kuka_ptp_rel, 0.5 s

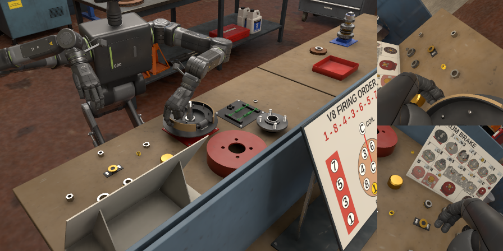R joints 131 69 -95 128 84 -85 60, 422 -263 1041, 0 0 -100, 100 -2 0, 43, tips 15 17 125, 23 76 125, 7 76 125, -10 41 66, -21 39 60. L joints 91 26 -77 87 99 -67 -24, 516 0 909, -2 1 -100, -14 99 1, 32, tips 13 -23 124, 24 -70 125, 6 -71 125, -10 -43 56, -22 -42 51. Torso joints 210. Base. Camera 1436 -537 1639, -68 44 -58, 56 83 -3

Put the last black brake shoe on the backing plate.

R: GRIP(43.3)
L: PTP_REL {A1 -0.36, A2 0.11, A3 -0.22, A4 0.38, A5 -0.56, A6 0.49, A7 0.69}
L: GRIP(17.2)
L: SET_thumb({thumb_x 1.2, thumb_y -0.3, thumb_z -0.2})
